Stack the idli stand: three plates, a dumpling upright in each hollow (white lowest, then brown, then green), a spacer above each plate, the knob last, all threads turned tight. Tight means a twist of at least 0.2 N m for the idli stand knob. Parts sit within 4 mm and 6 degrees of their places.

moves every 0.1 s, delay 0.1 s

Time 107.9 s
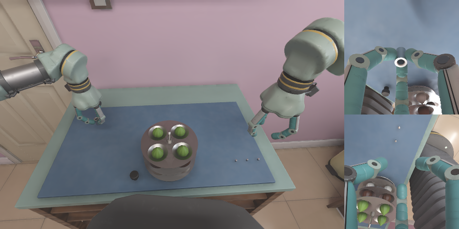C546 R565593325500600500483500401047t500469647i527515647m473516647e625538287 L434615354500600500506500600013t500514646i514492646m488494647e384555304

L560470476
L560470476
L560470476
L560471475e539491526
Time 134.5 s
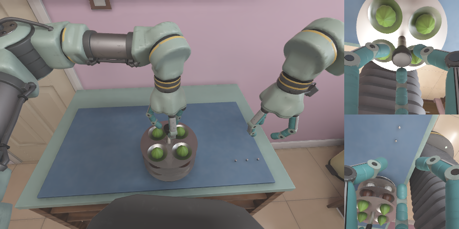C546 R565593325499600500483500401047t500469647i527515647m473516647e624539287 L497596329500600500555500583039t500528646i524486646m476486646e427538325

L499499498501426500500
L499499499501426500500
L499499499500426500500
L499499499500426500500e503523503
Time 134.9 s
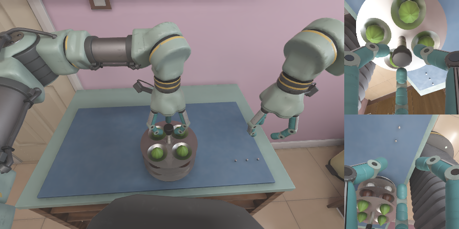C546 R565593325499600500483500401047t500469647i527515647m473516647e624539287 L497596329500600500486500599039t500528646i524486646m476486646e427541326

L499499499500426500500
L499499499500427500500
L499499499500427500500
L499499499500426500500
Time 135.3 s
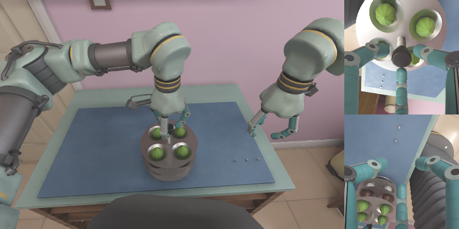C546 R565593325499600500483500401047t500469647i527515647m473516647e624539287 L497596329500600500413500549039t500528646i524486646m476486646e428550327

L499499498500426500500t500497500i497502500m503502500
L499499499500426500500t500496500
L499499499501430500500t500496500i496502500m503502500
L499500499500449500500t500496500i496502500m504502500
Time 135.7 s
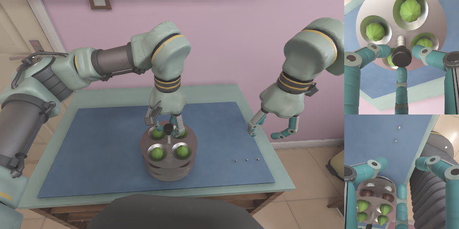C546 R565593325499600500483500401047t500469647i527515647m473516647e624539287 L497596329500600500405500469033t500524646i522487646m479488646e430556327

Lt500496500i496502500
Lt500496500i496502500m504502500
Lt500501500i496502500m499500500
L499500498t500498499i498502499m502502499
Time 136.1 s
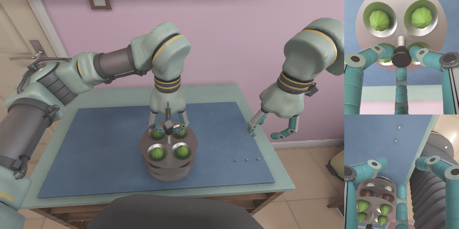C546 R565593325499600500483500401047t500469647i527515647m473516647e624539287 L497596329500600500415500447027t500521647i518489647m481489647e430558327

L499501499501503500500t500494497i493504496m508505496
L498501499500523500500t500492497i491505495m510506495
L498500499500545500500m510505496
L498499499500563500500i491505496m510505496
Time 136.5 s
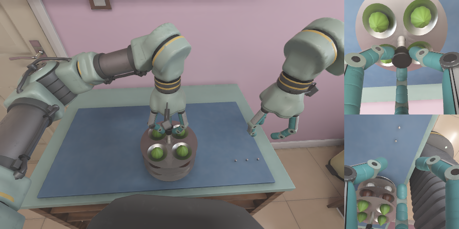C546 R565593325499600500483500401047t500469647i527515647m473516647e624539287 L497597329500600500407500464025t500520646i517490646m482490646e430556327

L499499499500570500500t500492497i490507495m511506495
L499499499500573500500t500491496i489507494m513507494e495482499
L499499499500574500500i488507494
L499499499500574500500
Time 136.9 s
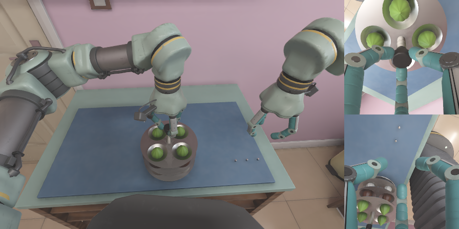C546 R565593325499600500483500401047t500469647i527515647m473516647e624539287 L497597329500600500409500542024t500520646i517490646m482490646e428550327

L499499499500574500500
L499499499500574500500
L499499499500574500500
L499499498500574500500
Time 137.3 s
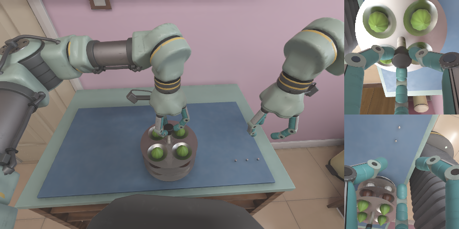C546 R565593325499600500483500401047t500469647i527515647m473516647e624539287 L497597330500600500469499595024t500520646i517490646m482490646e427543326

L499499498500573500500
L499499498500574500500e500487498
L499499498500574500500
L499499498500574500500
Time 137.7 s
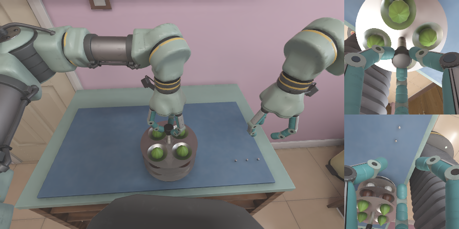C546 R565593325499600500483500401047t500469647i527515647m473516647e624539287 L497597329500600501539500592024t500520646i517490646m482490646e427539325

L499499499500574500500
L499499498500574500500
L499499498500574500500
L499499498500574500500
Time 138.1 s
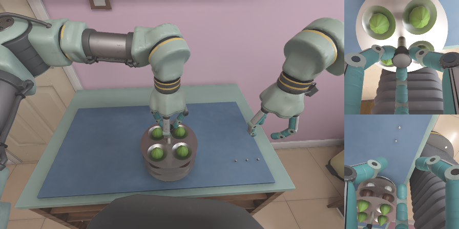C546 R565593325499600500483500401047t500469647i527515647m473516647e624539287 L497597329500600500597500524024t500520646i517490646m483490646e427533324

L499499498500574500500
L499499498500574500500
L499499498500574500500
L499499498500574500500
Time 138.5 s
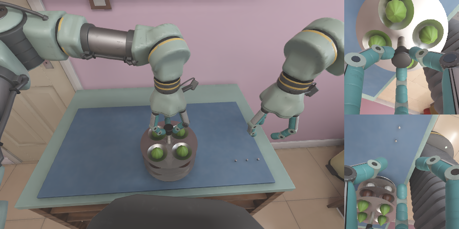C546 R565593325499600500483500401047t500469647i527515647m473516647e624539287 L497597329500600500583500445024t500520646i518490646m483490646e427529323

L499499499500574500500
L498499499500573500500
L498499499500573500500
L499499499500574500500
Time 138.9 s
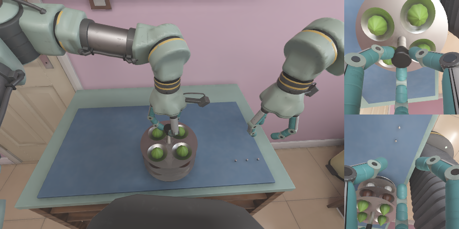C546 R565593325499600500483500401047t500469647i527515647m473516647e624539287 L497597329500600500517500401024t500520646i517490646m483490646e428525322

L499498499500574500500
L499498499500574500500
L498498499500570500500
L499499498500551500500
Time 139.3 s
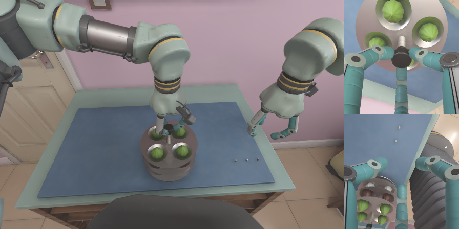C546 R565593325499600500483500401047t500469647i527515647m473516647e624539287 L497597329500600500439500420024t500520646i517490646m483490646e429523321

L499499499500529500500
hold
hold
hold
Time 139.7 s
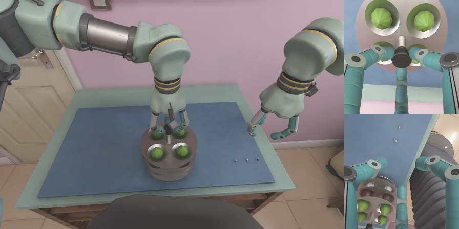C546 R565593325499600500483500401047t500469647i527515647m473516647e624539287 L497597330500600500421500438024t500520646i517490646m482490646e429522321

hold
L499498499t500495498i494503497m507503497
L498497499500496500500t500499500i499500500m501500500
L499497499501477500500t500502500i501499500m499499500
L499497499501455500500t500503500i502499500m498499500
L499498498501437500500t500504500i503498500m497499500e497510503
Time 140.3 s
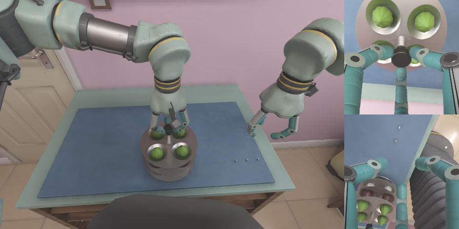C546 R565593325499600500483500401047t500469647i527515647m473516647e624539287 L497596330500600500435500424028t500522646i519489646m481488646e429522321

L499499498500430499500m496499500
L498499498500427499500t500503500i503498500m496498500
L499499499500426499500t500502500i503498500
L498499499500426500500t500502500
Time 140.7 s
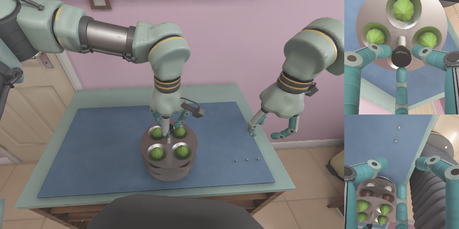C546 R565593325499600500483500401047t500469647i527515647m473516647e624539287 L497596329500600500508500400036t500526646i522487646m477487646e428525322

L499499499500426500500
L499499499500426500500
L499499499500426500500m499500500
L499499499500426500500
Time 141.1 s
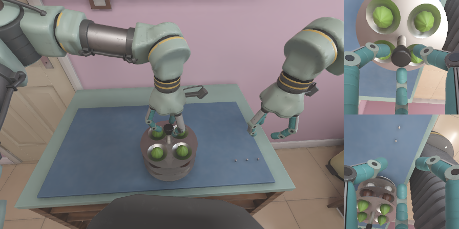C546 R565593325499600500483500401047t500469647i527515647m473516647e624539287 L497596329500600500579500439039t500527646i524486646m476486646e428528323

L499499499500426500500
L499499499500426500500t500501500
L499499499501426500500
L499499499501426500500e499517504
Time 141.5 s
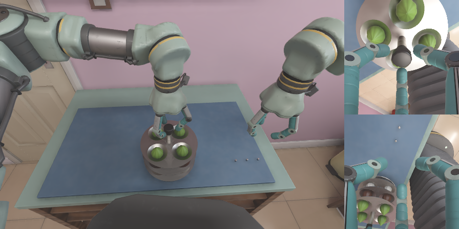C546 R565593325499600500483500401047t500469647i527515647m473516647e624539287 L497596329500600500599500516040t500528646i524486646m476486646e427532324

L499499498501427500500
L499499498500427500500
L499499499500426500500
L499499499500426500500
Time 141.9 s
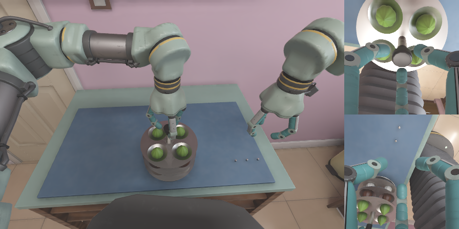C546 R565593325499600500483500401047t500469647i527515647m473516647e624539287 L497597329500600500555500583040t500528646i524486646m476486646e427537325

L499499499500426500500
L499499499500426500500
L499499498500426500500
L499499499501426500500
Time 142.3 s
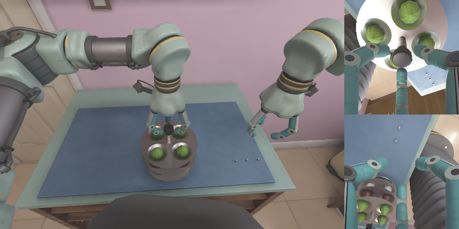C546 R565593325499600500483500401047t500469647i527515647m473516647e624539287 L497596329500600500476500597040t500528646i524486646m476486646e427542326

L499499499501426500500
L499499499501426500500e502521502
L499499499500426500500
L499499498500427500500
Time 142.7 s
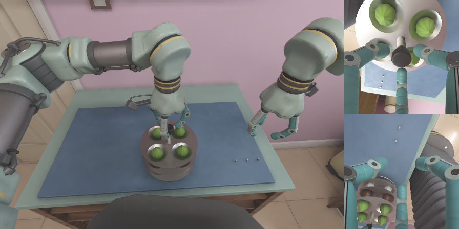C546 R565593325499600500483500401047t500469647i527515647m473516647e624539287 L497596329500600500412500548040t500528646i524486646m476486646e428548326

L499498499500427500500t500497500i497502500m503501500
L499498499500427499500t500496500m504502500
L499499499500430499500i496502500
L499499499500449500500t500496500i496502500m504502500e504518500
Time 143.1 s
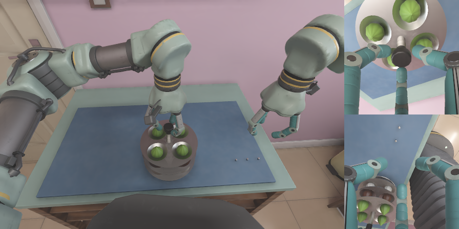C546 R565592325499600500483500401047t500469647i527515647m473516647e624538287 L497595329500600500405500470033t500525646i521488646m479488646e429554327

L499499499500471500500t500496500i496502500m504502500
Li496502500
Lt500496500i496503500m504502500
L499501498t500501500i499501499m501500499
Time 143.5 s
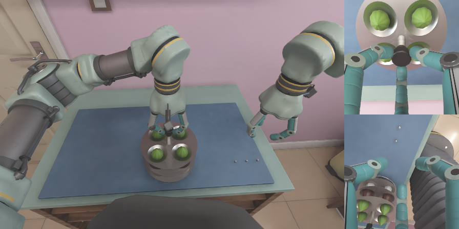C546 R565595325499600500483500401047t500469647i527515647m473516647e624540287 L497598330500600500415500447026t500521646i518489647m482489647e430559327

L499502498t500494498i491505496m509505496
L499503498t500488494i484510491m517510491
L499504499500504500500t500484492i479512488m521512488
L498503499500522500500
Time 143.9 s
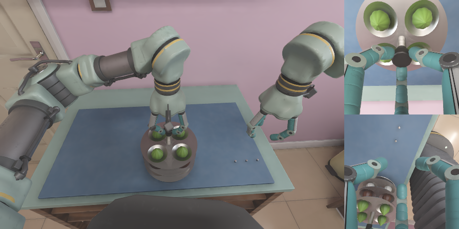C546 R565595325499600500483500401047t500469647i527515647m473516647e624540287 L497598329500600500415500447024t500520646i517490646m483490646e430559327

L498503499500542500500i481511489
L498503499500559500500
L499503499500567500500i481512489
L499502499500569501500
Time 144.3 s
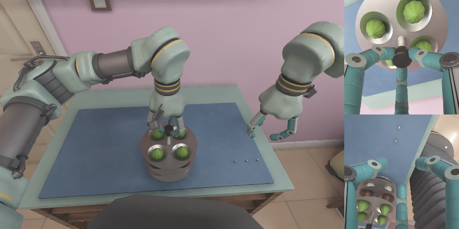C546 R565595325499600500483500401047t500469647i527515647m473516647e624540287 L497598330500600500401500488023t500519645i516490645m483490645e429556327

L498502499500570501500
L498502499500570500500
L498502499500570500500
L499502499500570500500e497486498
